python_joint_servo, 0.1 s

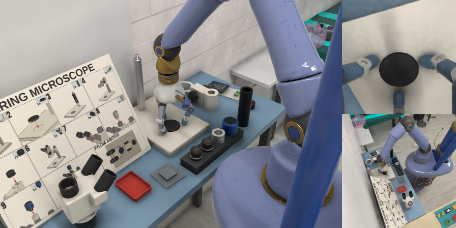R joints 0 31 17 113 -13 39 -36, 464 102 37, -3 0 -100, 48 88 -1, 66, tips 0 -41 146, 35 21 147, -36 21 146. Torso joints 472. Base. Camera -267 510 678, 70 -40 -59, -50 -86 -2
arm.servo_j([-0.004, 0.540, 0.293, 1.976, -0.230, 0.682, -0.630])
arm.gripper.move(0.066)
arm.move_thumb(0.000, -0.041, 0.146)
arm.move_index(0.035, 0.021, 0.147)
arm.move_middle(-0.036, 0.021, 0.146)
torso.move(0.472)
base.move(0.000, 0.000, 0.000)

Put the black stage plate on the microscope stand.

arm.servo_j([0.000, 0.531, 0.296, 1.975, -0.225, 0.694, -0.635])
arm.gripper.move(0.065)
arm.move_thumb(0.000, -0.038, 0.146)
arm.move_index(0.033, 0.019, 0.147)
arm.move_middle(-0.036, 0.021, 0.147)
